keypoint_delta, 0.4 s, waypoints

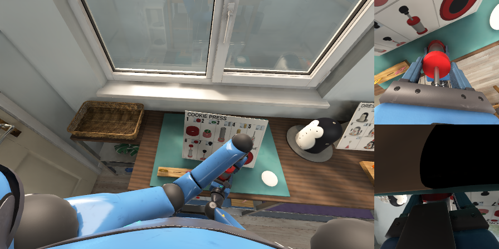R 204 852 273, 40 38 84, -90 1 43, 70. L 204 722 273, 1 100 0, 75 -1 -66, 64. Base. Camera 882, 0 81 58, 100 0 0

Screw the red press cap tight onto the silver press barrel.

R502499499518501494472500510 L500500499507500489490500512 B500500500
